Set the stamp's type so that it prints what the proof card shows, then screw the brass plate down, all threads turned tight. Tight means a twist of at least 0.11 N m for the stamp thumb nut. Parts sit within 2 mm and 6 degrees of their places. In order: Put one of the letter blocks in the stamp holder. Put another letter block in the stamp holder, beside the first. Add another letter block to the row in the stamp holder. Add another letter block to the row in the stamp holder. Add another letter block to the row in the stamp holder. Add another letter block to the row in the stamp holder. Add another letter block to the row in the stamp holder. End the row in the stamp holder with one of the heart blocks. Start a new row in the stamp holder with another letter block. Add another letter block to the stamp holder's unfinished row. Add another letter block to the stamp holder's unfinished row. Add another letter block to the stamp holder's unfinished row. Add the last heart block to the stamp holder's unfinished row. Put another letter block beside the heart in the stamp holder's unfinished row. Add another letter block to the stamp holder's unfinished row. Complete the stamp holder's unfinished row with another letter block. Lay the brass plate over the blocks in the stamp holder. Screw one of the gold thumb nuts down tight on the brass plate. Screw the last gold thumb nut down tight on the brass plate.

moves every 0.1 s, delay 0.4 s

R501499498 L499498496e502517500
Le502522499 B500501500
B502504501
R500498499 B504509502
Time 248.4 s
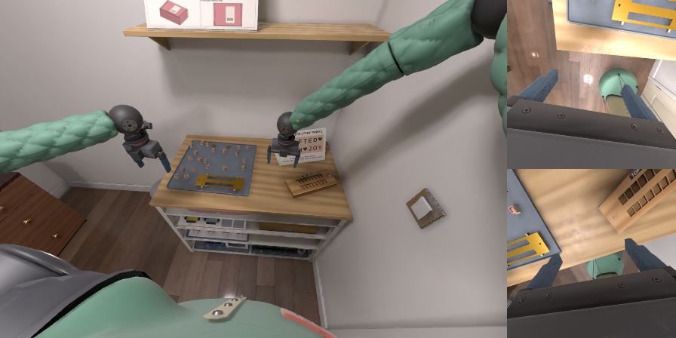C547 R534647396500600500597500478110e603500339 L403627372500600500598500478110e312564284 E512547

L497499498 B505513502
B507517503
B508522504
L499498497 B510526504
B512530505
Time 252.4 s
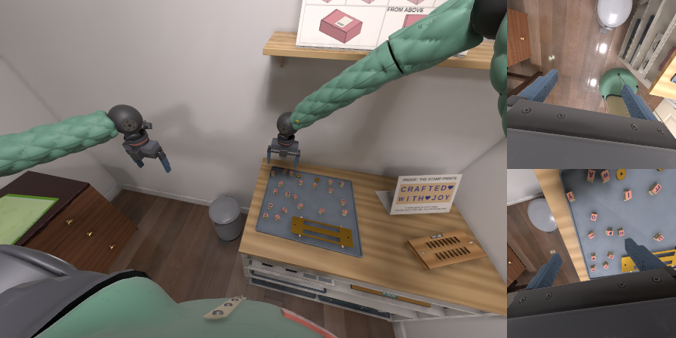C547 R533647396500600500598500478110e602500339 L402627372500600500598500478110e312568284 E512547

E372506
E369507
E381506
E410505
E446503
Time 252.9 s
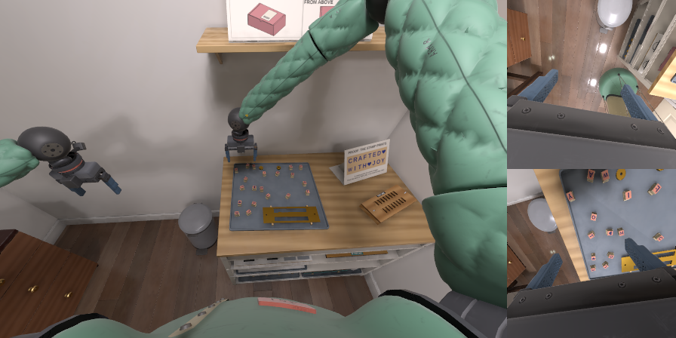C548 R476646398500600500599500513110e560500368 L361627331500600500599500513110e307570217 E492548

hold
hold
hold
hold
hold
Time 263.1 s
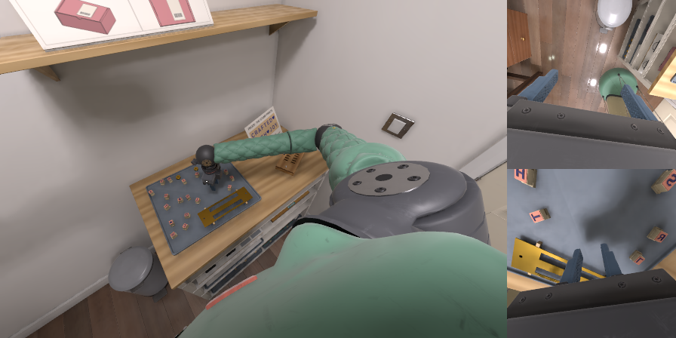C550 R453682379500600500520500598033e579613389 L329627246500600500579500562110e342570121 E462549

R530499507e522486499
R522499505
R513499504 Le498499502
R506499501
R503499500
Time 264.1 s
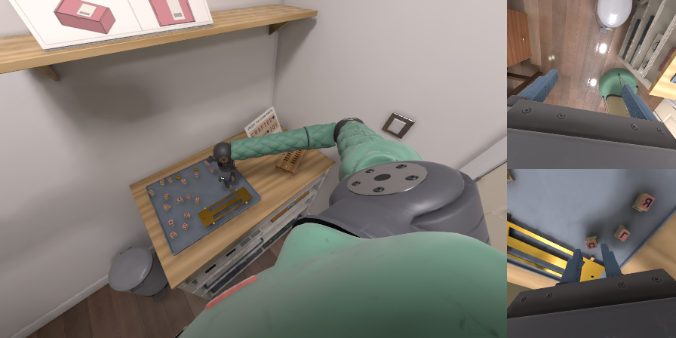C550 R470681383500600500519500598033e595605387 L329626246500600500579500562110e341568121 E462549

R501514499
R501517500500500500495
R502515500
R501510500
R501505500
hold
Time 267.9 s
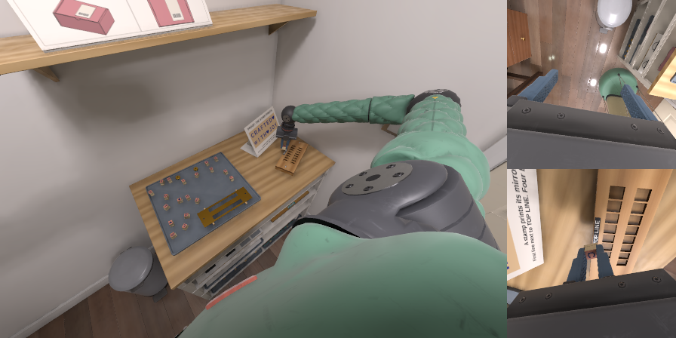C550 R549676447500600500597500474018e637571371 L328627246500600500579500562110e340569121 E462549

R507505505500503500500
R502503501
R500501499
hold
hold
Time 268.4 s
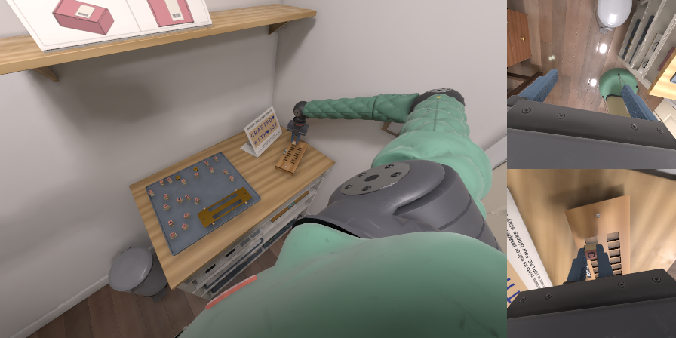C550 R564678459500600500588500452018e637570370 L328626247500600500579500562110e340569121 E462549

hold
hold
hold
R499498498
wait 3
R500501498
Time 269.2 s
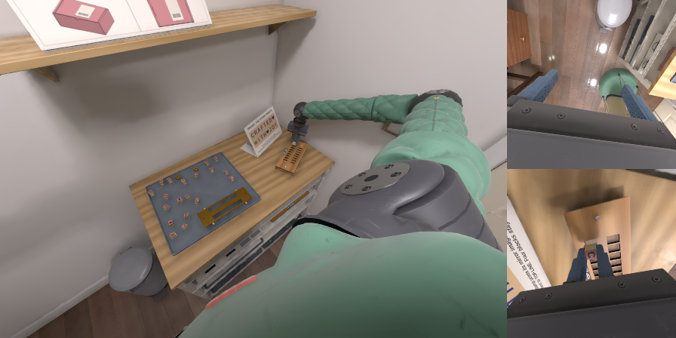C550 R565680460500600500587500451018e637571370 L328626247500600500579500562110e340568121 E462549

R500504498
R499507499
R500507499
R500506499
R500505499
R500504498
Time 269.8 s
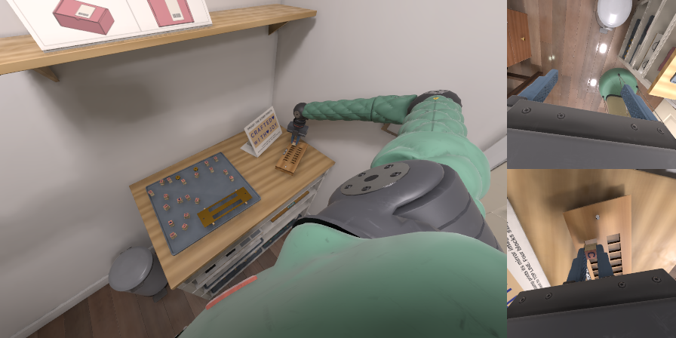C550 R564681459500600500587500451018e637571371 L328626247500600500579500562110e340568121 E462549

R500503498e495503504
R500502499
R500502499
hold
R500499499
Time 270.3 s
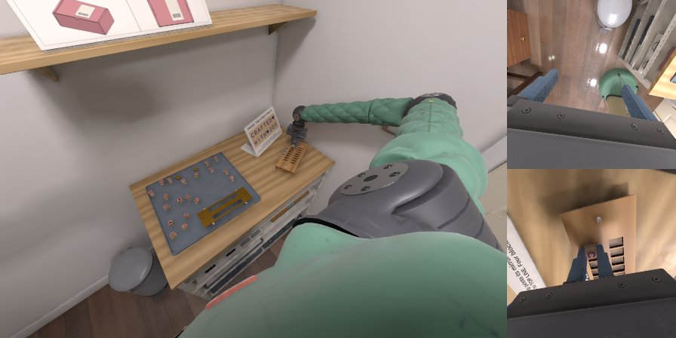C550 R564685459500600500587500451018e636573371 L328626247500600500579500562110e340568121 E462549

hold
hold
R500499499500500500510
R500499499500500500509
hold
hold
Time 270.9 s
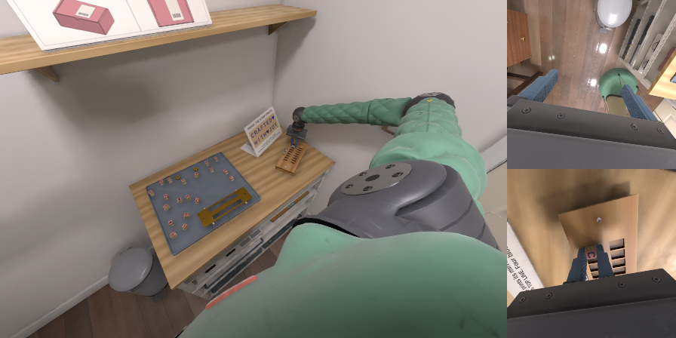C550 R564686459500600500587500451018e635573372 L328626247500600500579500562110e340568121 E462549

R500496499
R500494498
R500490498
R499483498
R494480496501500500506
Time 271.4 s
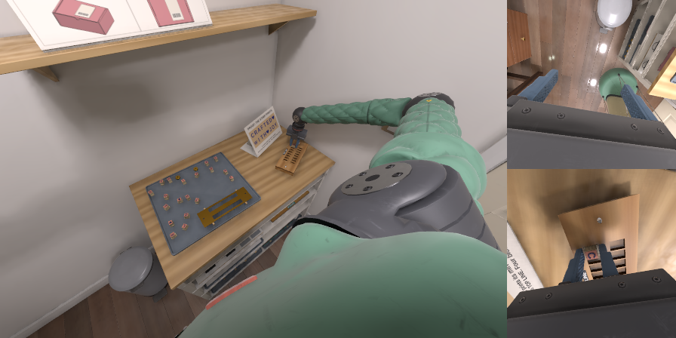C550 R564687459500600499587500451027e635573372 L328626247500600500579500562110e340568120 E462549

R487482493500501500500
R476487487
R465494482500502500500
R455497477500503500500
R449498475500504500500
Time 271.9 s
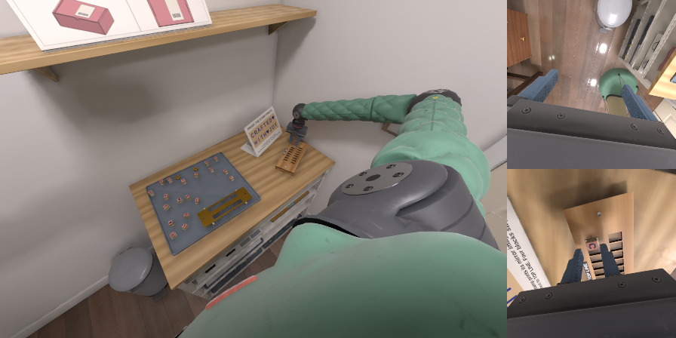C550 R563680458500600500587500451033e637571371 L328626247500600500579500562110e340568121 E462549

R447498474500505500500
R447498473500505500500
R447498472500505500500e477522512
R448499472500505500500e475521513
R446499472500505500500
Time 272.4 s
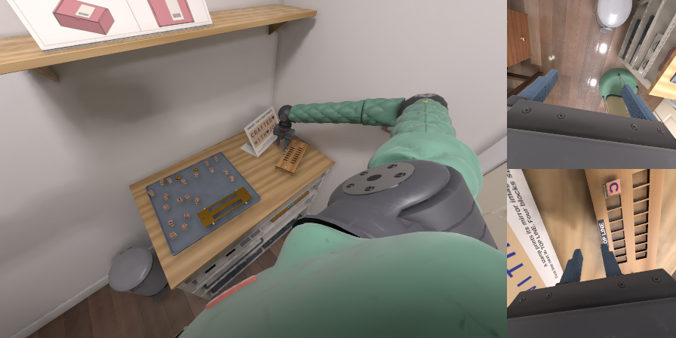C550 R540678448500600500584500446033e633575373 L328626247500600500579500562110e340568121 E462549

R446499473500505500500
R447498474500505501500
R446499472500506501500
R447499472500506500500e461526512
R446499472500505500500e457525513
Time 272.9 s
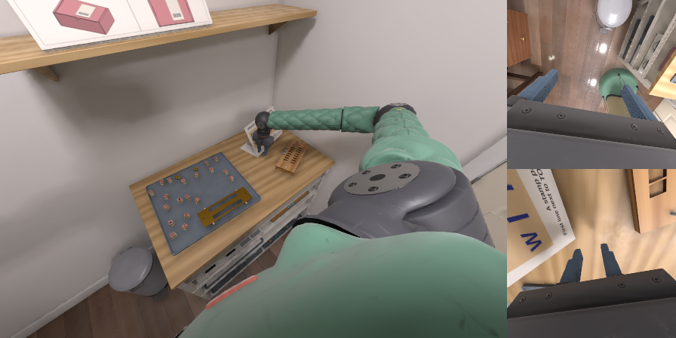C550 R511678433500600500579500438033e622586379 L328626247500600500579500562110e340568121 E462549

R448498475500504500500
R450499474500504500500
R456500478
R466503482500502501500
R478506488
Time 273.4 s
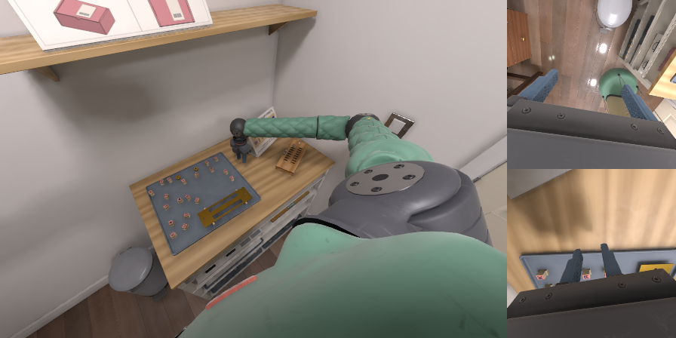C550 R482678419500600500572500431033e604599385 L328627247500600500579500562110e341568121 E462549

R489508493500501500500
R496506497
R501504500
hold
R501500500
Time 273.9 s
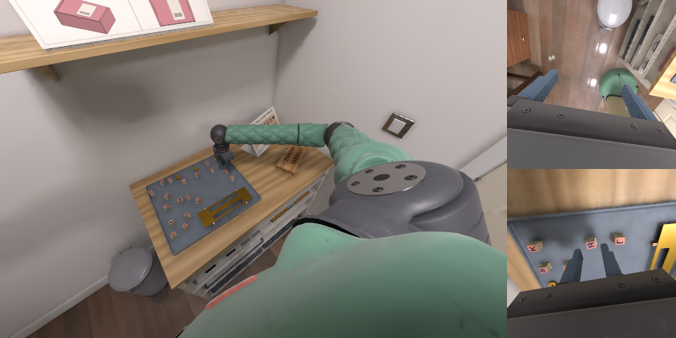C550 R463680410500600500569500428033e588609388 L329627247500600500579500562110e341568121 E462549

hold
hold
hold
hold
R502499500
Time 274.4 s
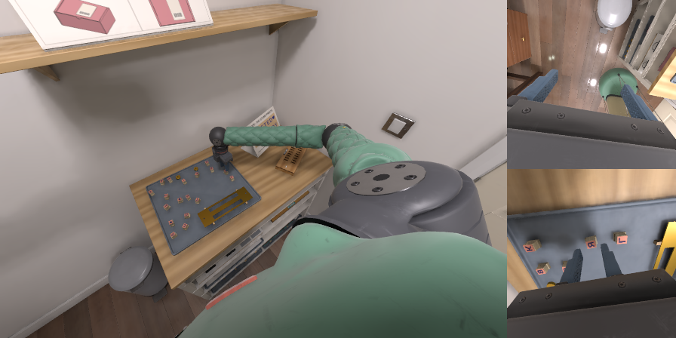C550 R462682410500600500569500427033e586611388 L329626247500600500579500562110e341568121 E462549

R503499500
R503499501
Re496498502
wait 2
R502504499
R501508500
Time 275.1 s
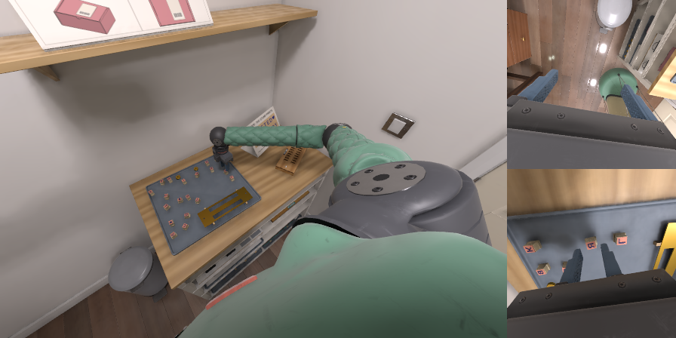C550 R463682410500600500569500427033e586611388 L329627247500600500579500562110e341568121 E462549

R501513500
R501516500500500501495
R501515500
R501510500500500500500
R502505499
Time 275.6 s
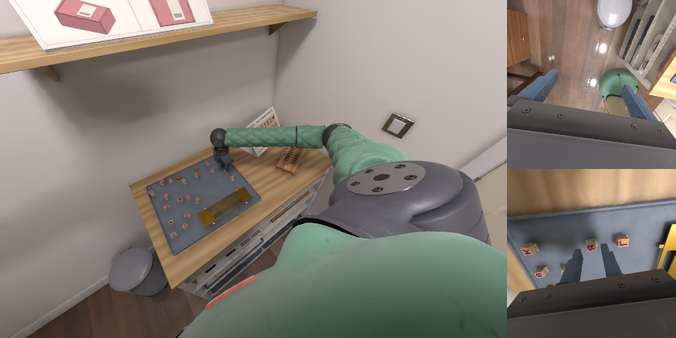C550 R463685410500600500569500427033e586611388 L329627247500600500579500562110e341568121 E462549

hold
hold
R501498500500500500481
hold
R501499500
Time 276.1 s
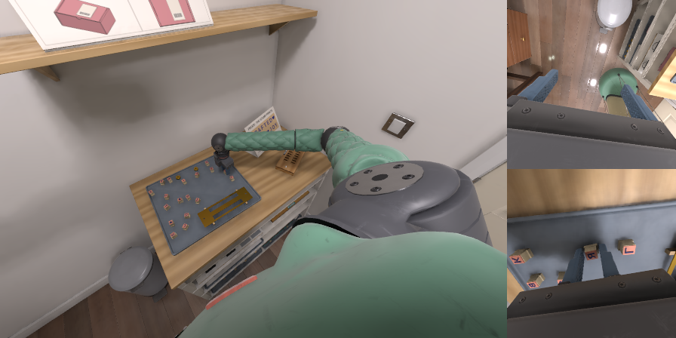C550 R463691410500600500569500427028e585614386 L329627247500600500579500562110e341568120 E462549

hold
hold
hold
R501495500
R501490500
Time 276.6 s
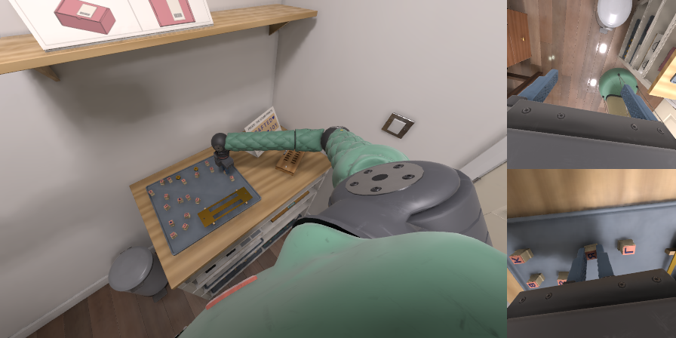C550 R463691410500600500569500427018e585614387 L329627247500600500579500562110e341568121 E462549

R502479500
R504470501
R511469504500499501500e507485505
R521474509
R534485515500498500500
R546494520500496500500
R554499524500495500500
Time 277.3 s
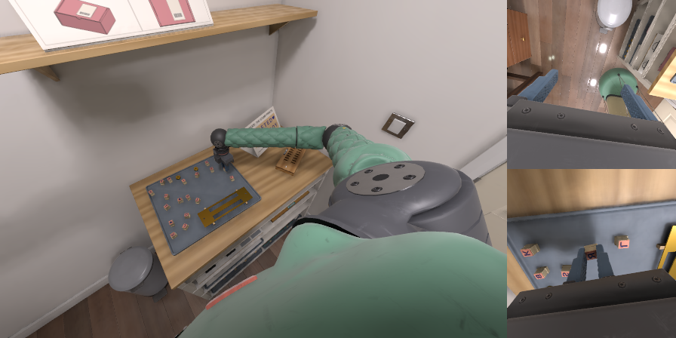C550 R463683410500600500569500427018e587611387 L329627247500600500579500562110e341568120 E462549

R559499527500495500500e538475492
R560499526500495500500e536474491
R561499527500495500500e533475490
R560499527500495500500
R560499527500494500500
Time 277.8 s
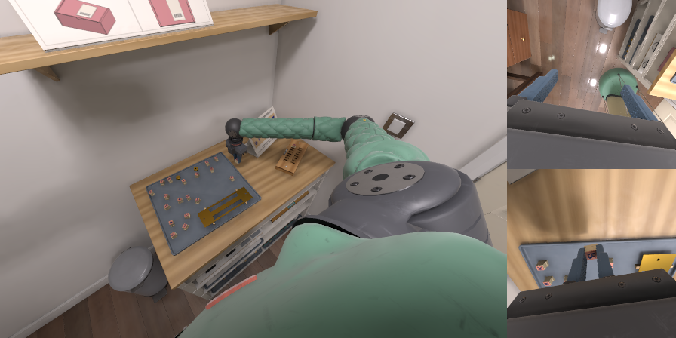C550 R483676419500600500573500431018e604600385 L329627247500600500579500562110e341568121 E462549

R560499527500494500500
R561499527500494500500
R561499526500495499500
R560498527500495499500
R557498526500495500500
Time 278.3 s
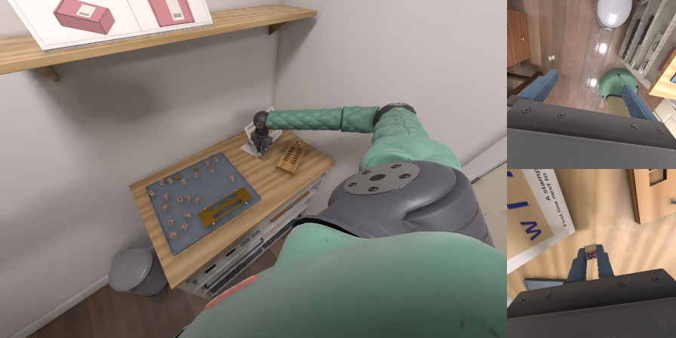C550 R515676434500600500579500439018e623584379 L328627247500600500579500562110e340568121 E462549

R555499524500495500500
R545501519501497500500
R533503514501498500500
R520504508
R509506503
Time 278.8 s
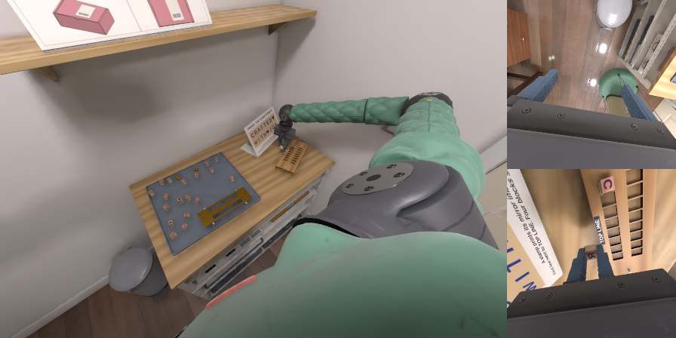C550 R547676448500600500585500448018e635572372 L328627247500600500579500562110e340568121 E462549

R502504500
R500501499
R500499498
hold
hold
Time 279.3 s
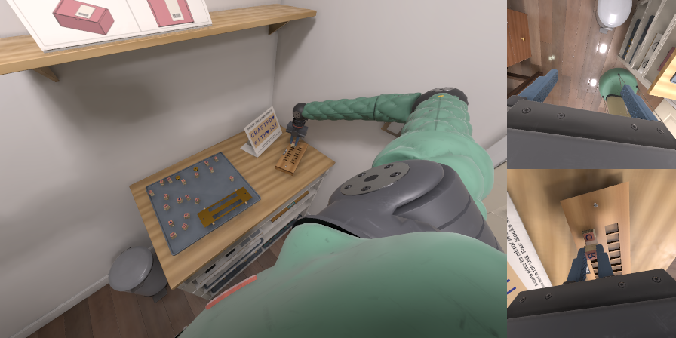C550 R562679456500600500587500451018e638569370 L328626247500600500579500562110e340569121 E462549

hold
hold
hold
R498498498
hold
hold
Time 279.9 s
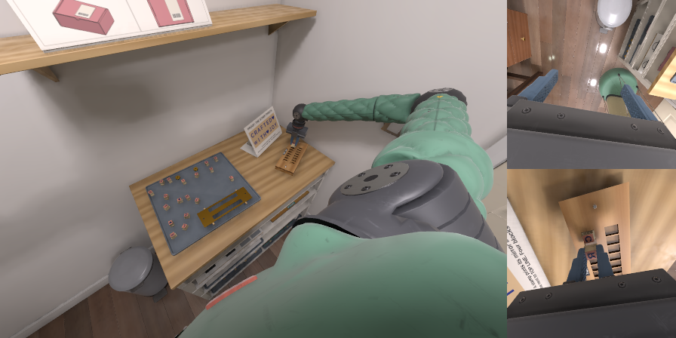C550 R563680455500600500587500451018e638569370 L328626247500600500579500562110e340568121 E462549

hold
R500501499
R500504499500499500500
R500507499
R500507499500500500500
R500506499
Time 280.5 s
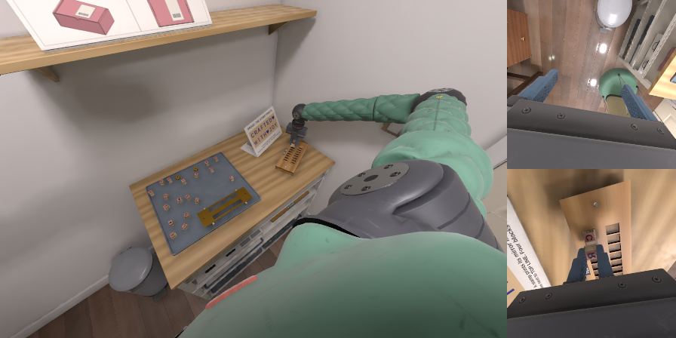C550 R562680455500600500587500451018e638569370 L328626247500600500579500562110e340568121 E462549

R500504499
R500504499
R500503499
R500503499
R500503499e495503504
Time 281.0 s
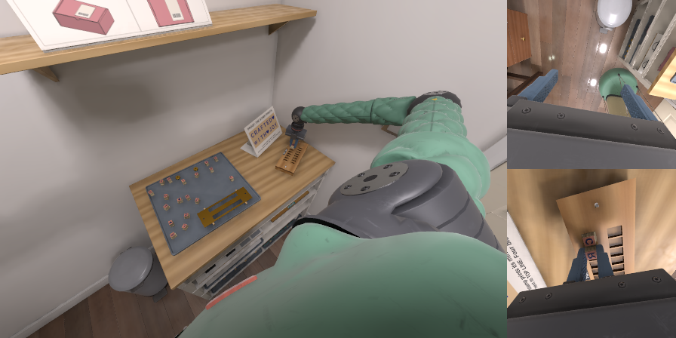C550 R562684455500600500587500451018e637572370 L328626247500600500579500562110e340568121 E462549

R500501499
R500499499
hold
hold
R500499499500500500510
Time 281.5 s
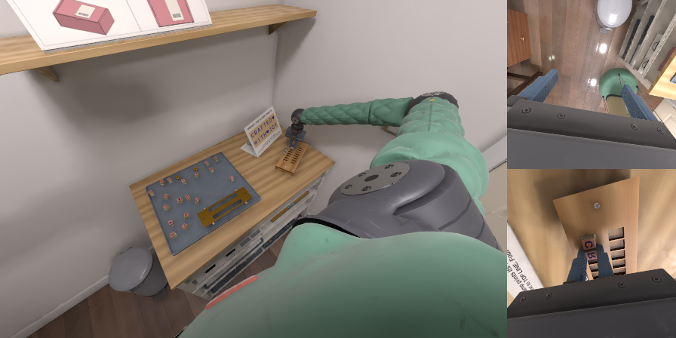C550 R562686455500600500587500451018e636573371 L328627247500600500579500562110e340568121 E462549

R500499499500500500509
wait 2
R500497499
R500494499
R500489498
R499484498
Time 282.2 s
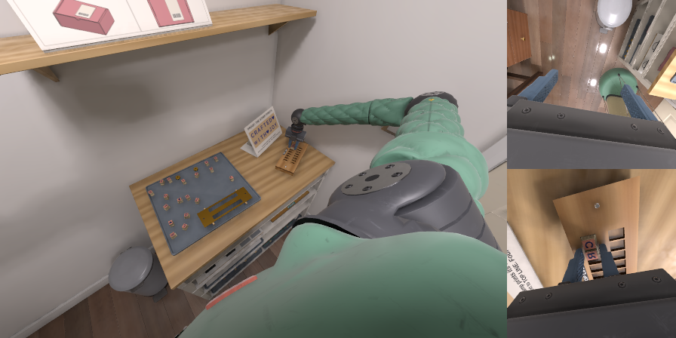C550 R562687455500600500587500451027e636572371 L328627247500600500579500562110e340568121 E462549

R494481497500499500506
R486482494500498500500
R474487490500496500500
R460493485500494500500
R448497481500490500500
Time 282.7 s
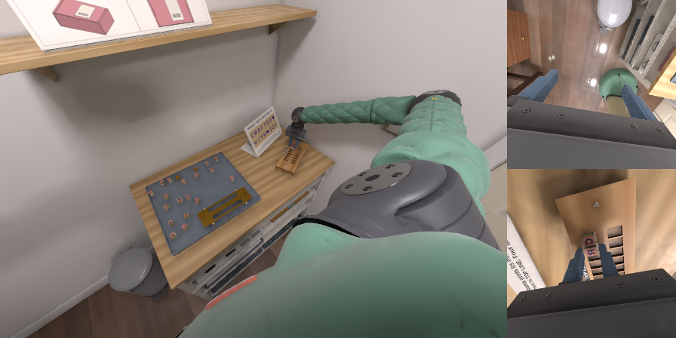C550 R562683455500600500587500451027e637571370 L328626247500600500579500562110e340568121 E462549

R442498479500487500500
R441498478500484500500
R438498476500480500500e469526517
R439498477500477500500e467525517
R438498478500475500500e464527517
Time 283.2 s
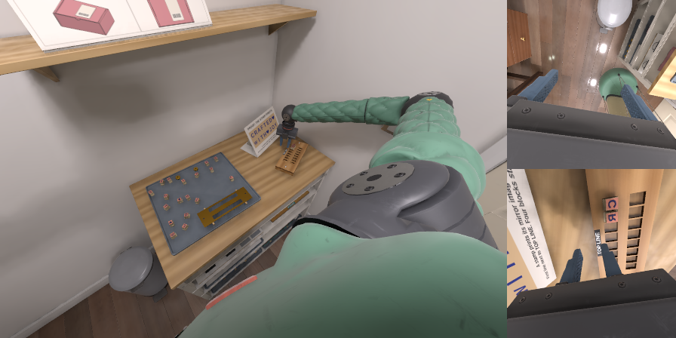C550 R544678449500600500592500461033e633574373 L328627247500600500579500562110e340569121 E462549

R439499477500474500500e462527516
R439499477500473500500e458527516
R440499478500473500500e456524516
R438499477500472501500e452523516
R439498478500472501500
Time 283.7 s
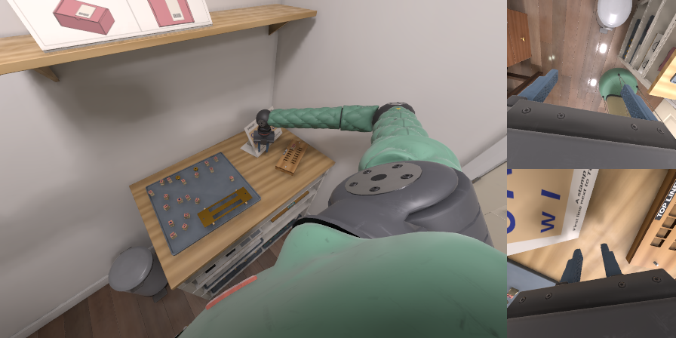C550 R512678438500600500600500498033e619587381 L328627247500600500579500562110e340568121 E462549

R440498478500473500500
R439498478500472500500
R440499478500473500500
R440499478500473501500e443512510
R441499478500473501500e442509509
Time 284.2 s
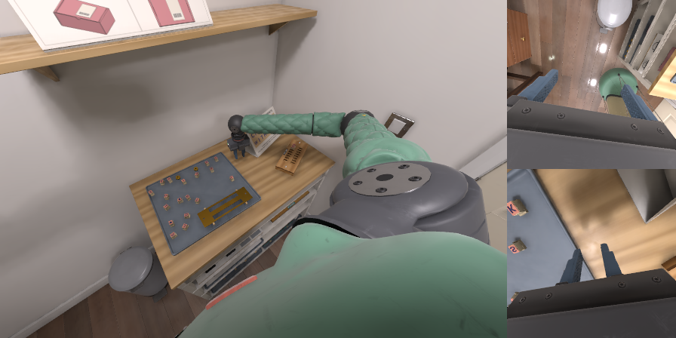C550 R479678426500600500588500548033e597598389 L329627246500600500579500562110e341568120 E462549

R440498478500473500500e439509506
R441498478500473500500e439509503
R440498478500474501500e438506501
R440499478501475501500e436505499
R439498478501477501500e434503496
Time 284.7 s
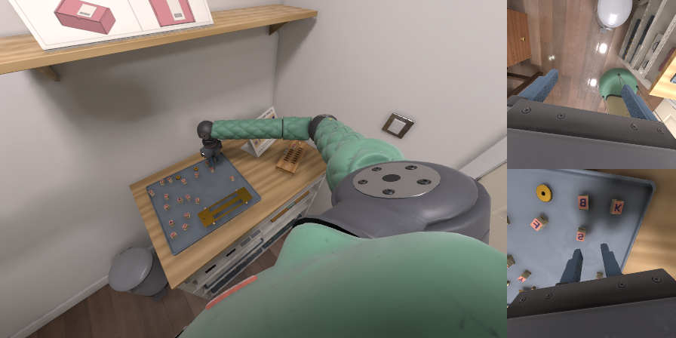C550 R445678414500600500551500586033e569606395 L329627246500600500579500562110e341568120 E462549

R440499478500480500500e433503493
R443498480500484500500e436501490
R444499479500487501500e437502487
R452499483500491501500
R462502485500493501500
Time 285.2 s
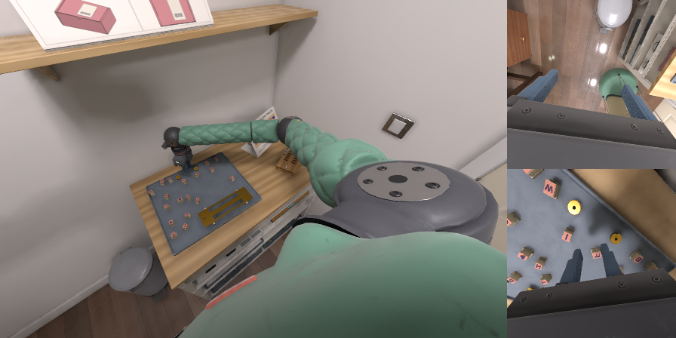C550 R411678403500600500506500600033e537608395 L329627246500600500579500562110e342568120 E462549

R475504490501496501500
R488506495
R496506498
R500504500500500500500
hold
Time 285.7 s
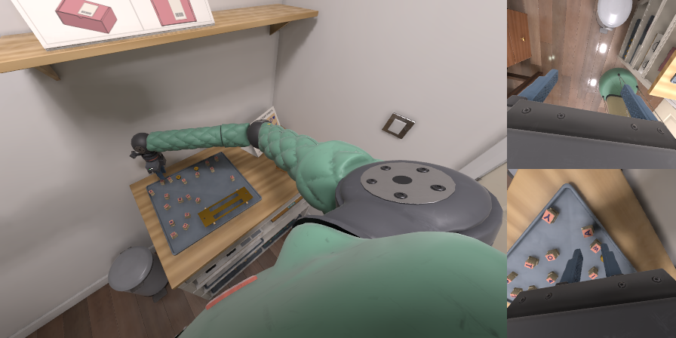C550 R384679393500600499483501599033e510609390 L330627247500600500579500562110e342568121 E462549

hold
hold
hold
hold
R503499500
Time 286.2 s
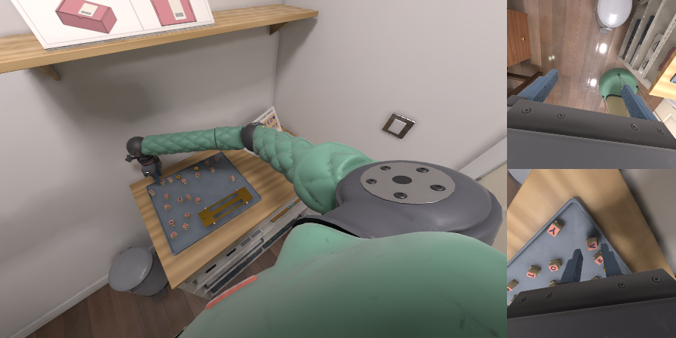C550 R380682392500600500482500598033e506610388 L330626247500600500579500562110e342568121 E462549

R504499500
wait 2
R501498500
R501499500
R501502500
R501506500
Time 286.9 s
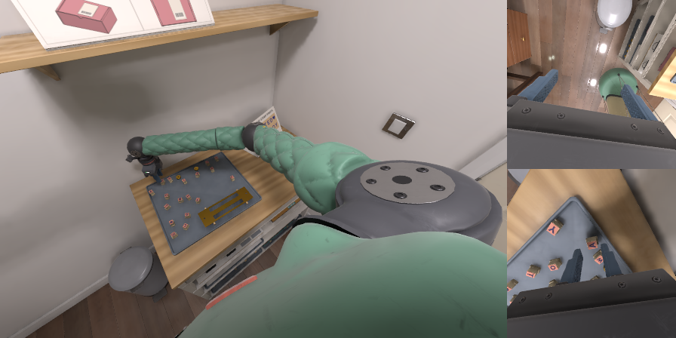C550 R380682392500600500482500598033e506610388 L330627247500600500579500562110e342568121 E462549

R502512500
R502516500500500500495
R501515500
R501510500
R501504499 L502498496
hold
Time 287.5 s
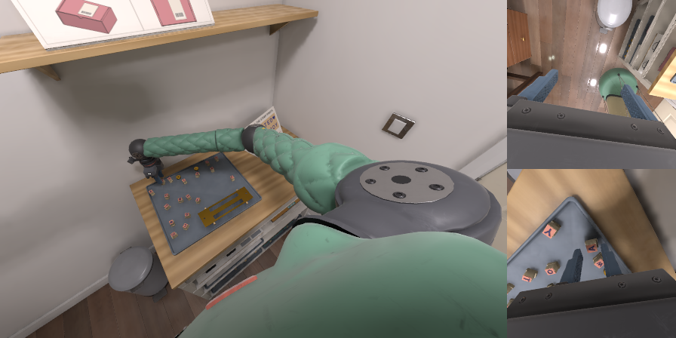C550 R380686392500600500482500598033e506611387 L330627247500600500579500562110e342568121 E462549

hold
R501498500500500501481
hold
R502499500500500500500
hold
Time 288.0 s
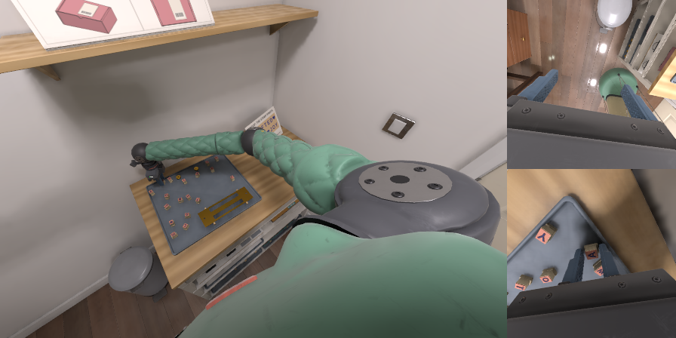C550 R380690392500600500482500598028e506614386 L330627246500600500579500562110e342568120 E462549

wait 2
R501495499
R501489499e493494500
R502478500
R504469501
R512469504500501500500
R522474507500503500500
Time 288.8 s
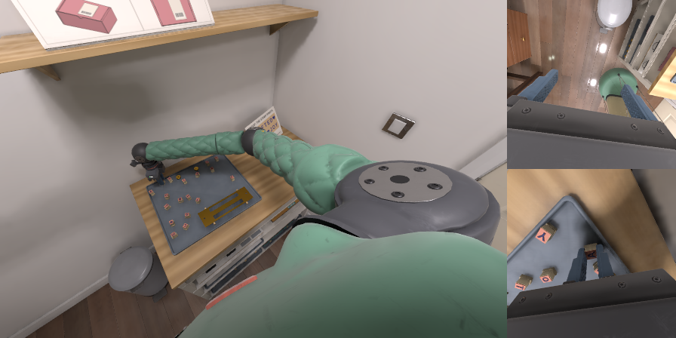C550 R380690392500600500482500598018e506614386 L330627247500600500579500562110e342568121 E462549

R535484511500506500500
R547493515500508500500e536498511
R554498517499511500500e544499510
R559499519499514500500
R561499519499518500500
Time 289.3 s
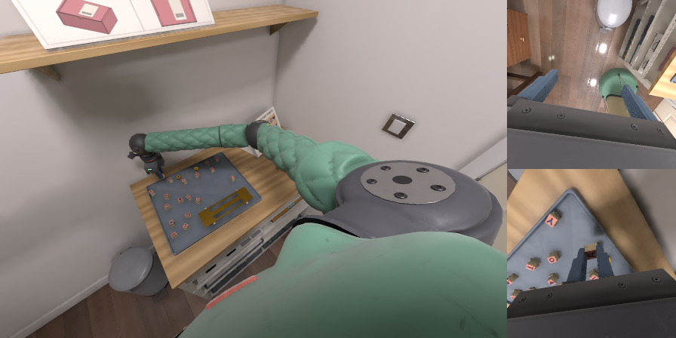C550 R385677394500600500484500599018e512608391 L330627247500600500579500562110e342568121 E462549

R562499520500522499500
R562499520500524499500
R561499519500525500500e551496500
R562499520500527500500e551494498
R562499520499528500500e550494495
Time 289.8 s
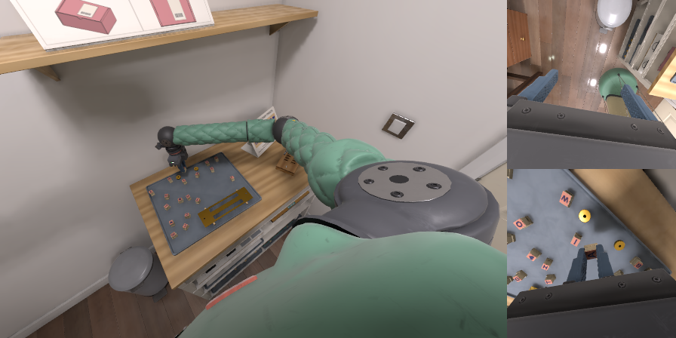C550 R413676403499600500507500600018e540608396 L330627246500600500579500562110e342568120 E462549

R560499519499527500500e548493494
R561500519500527500500
R561499520500527500500
R563499520500527500500
R561499519500527500500
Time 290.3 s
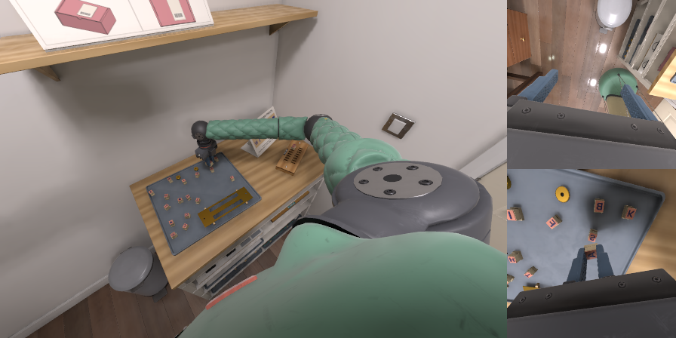C550 R446676414500600500554500584018e571605395 L329627246500600500579500562110e341568120 E462549

R562499520500528500500e540482489
R562499520500528500500
R561500520500527500500
R561499520500527500500
R562499520500527500500
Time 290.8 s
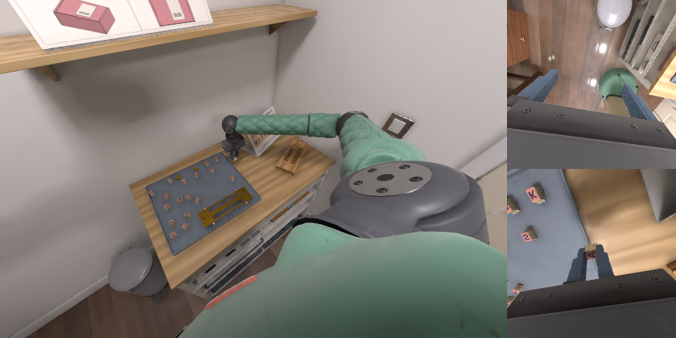C550 R479675424500600500588500547018e599598388 L329626246500600500579500562110e341568120 E462549

R562499519500525500500
R562499520500524500500
R562498520500522500500
R561499519500519500500
R560499518500515499500
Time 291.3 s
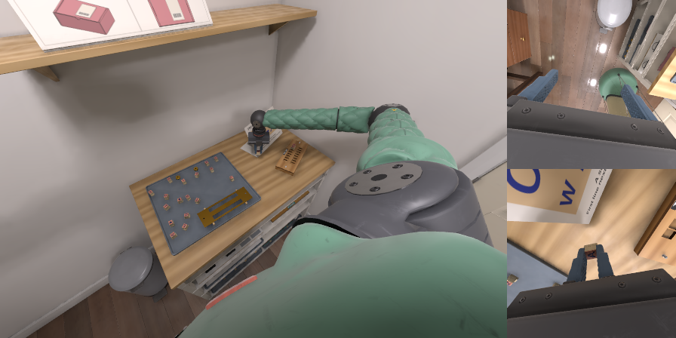C550 R511676435500600500600500497018e621586380 L328627246500600500579500562110e341568120 E462549

R554499517500511499500
R546501514500508500500
R533503510500505500500
R519504505
R509505502500501500500
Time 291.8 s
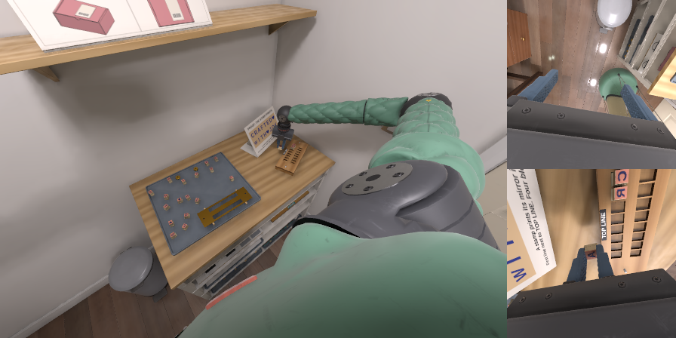C550 R544676446500600500592500460018e635573372 L328626246500600500579500562110e340568120 E462549

R503504500
R501501499
hold
hold
hold
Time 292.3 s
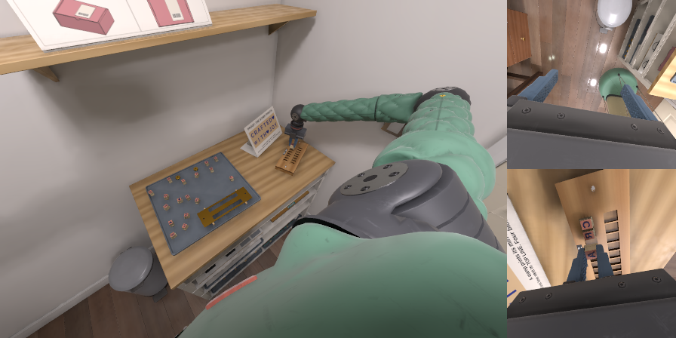C550 R560678451500600499588500452018e639568369 L328626246500600500579500562110e340568121 E462549

hold
R498499498
hold
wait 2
R500501499
R500504499
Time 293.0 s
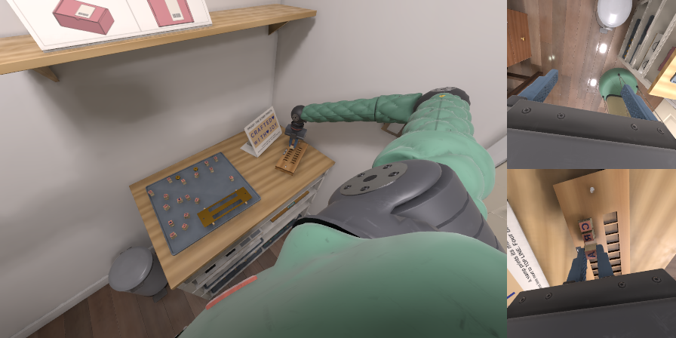C550 R560679451500600500588500452018e639568369 L328626246500600500579500562110e340568121 E462549

R500507499
R500508499e494504505
R500506499e495503504 L500499497
R500503500e496507502
R501504498e496508502
